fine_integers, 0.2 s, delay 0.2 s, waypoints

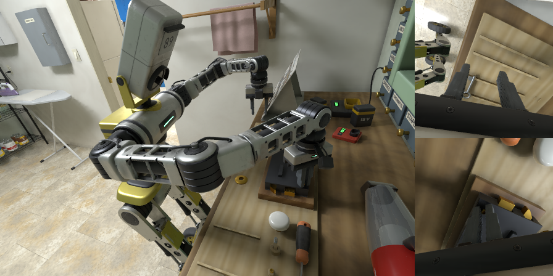R 553 -76 82, 0 0 -100, -83 -56 0, 8. L 384 314 111, 0 0 -100, 100 10 0, 45. Base. Camera 491 -573 539, -33 79 -52, 94 31 -14
55280,-7642,8210,27709,-14779,-4,762,38426,31409,11124,21109,23240,2,4487,0,0,0

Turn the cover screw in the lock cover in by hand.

55329,-7562,8220,18022,-25710,-31,26,38432,31416,11118,21109,23239,0,4487,0,3,2
